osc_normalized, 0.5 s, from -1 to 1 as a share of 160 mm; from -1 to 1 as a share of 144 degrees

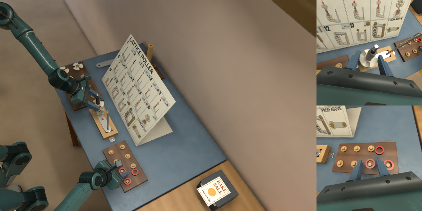R 537 -341 35, 69 18 -70, 25 -97 0, 39. L 566 -31 101, 61 -35 -71, -50 -87 -1, 51. Base. Camera 310 -730 1131, 39 45 -81, 85 -50 13

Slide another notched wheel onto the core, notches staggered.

[0.000, 0.000, 0.005, 0.000, 0.000, 0.000, 0.97, 0.001, 0.001, -0.003, 0.000, 0.000, 0.000, -0.12, 0.000, 0.000, 0.000]
